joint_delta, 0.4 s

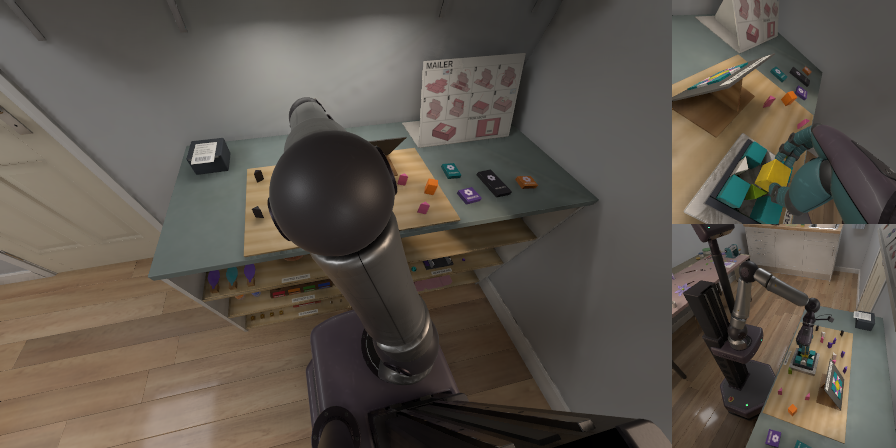R joints -56 23 -53 96 -18 73 101, 484 -6 951, 0 2 -100, -1 -100 -2, 26, tips 15 25 124, 24 66 125, 6 66 125, -10 43 56, -22 42 51. Torso joints 542. Base. Head -12 54. Camera 13 140 1418, 57 -12 -81, -20 -98 0

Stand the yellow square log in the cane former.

R508506504508508484499485t502521494i499490497m500490496r500500500l501499501 B500500500
